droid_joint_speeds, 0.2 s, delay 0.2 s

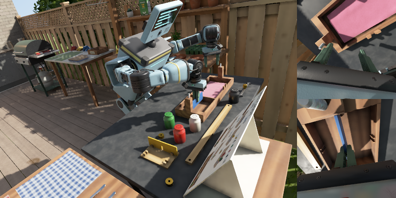R joints 131 31 -96 100 97 -86 158, 520 -119 872, 1 3 -100, -100 0 -1, 5. L joints 134 45 -82 109 103 -103 20, 478 209 969, 0 1 -100, -71 -70 0, 70. Torso joints 316. Base. Camera 966 -983 1425, -61 64 -47, 77 62 -17

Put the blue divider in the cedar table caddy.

[-0.04, 0.00, -0.02, 0.01, -0.04, 0.03, 0.01, 1.00, 0.00, 0.00, 0.00, 0.00, 0.00, 0.00, 0.00, 0.37, 0.000, 0.000, 0.000, 0.00]
